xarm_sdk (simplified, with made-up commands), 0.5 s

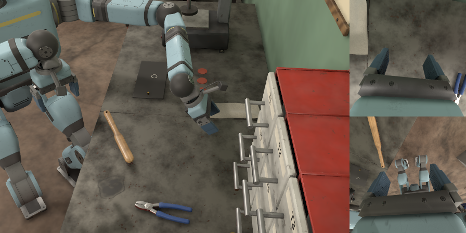R 555 -22 291, 0 0 -100, 0 -100 0, 94. L 799 379 127, 46 41 -79, 66 -75 0, 82. Camera 1359 -278 951, -55 48 -69, 65 76 1
right.set_servo_cartesian([555.2, -22.1, 290.5, -180.0, -0.1, -0.1])
right.set_gripper_position(850)
left.set_servo_cartesian([798.6, 379.0, 127.3, 180.0, -37.9, 41.6])
left.set_gripper_position(737)

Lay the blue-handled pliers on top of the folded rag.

right.set_servo_cartesian([555.9, -31.8, 290.5, -180.0, 0.0, -0.1])
left.set_servo_cartesian([836.4, 263.2, 110.0, 180.0, -37.9, 38.6])
